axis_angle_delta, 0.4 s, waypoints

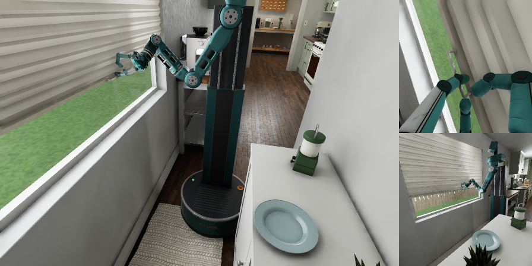R 262 -511 1186, 43 -79 -43, -71 -59 38, 9, tips 0 0 153, 17 10 112, -17 10 112. Camera 1219 80 1482, -85 -15 -51, -20 98 3

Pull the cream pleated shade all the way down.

position: 0.0 -0.1 -6.5; rotation: -0.67 0.46 -0.58 0.6; gripper: 1.0; thumb: 0.0 0.0 0.0; index: 0.0 0.0 0.1; middle: 0.0 0.0 0.1
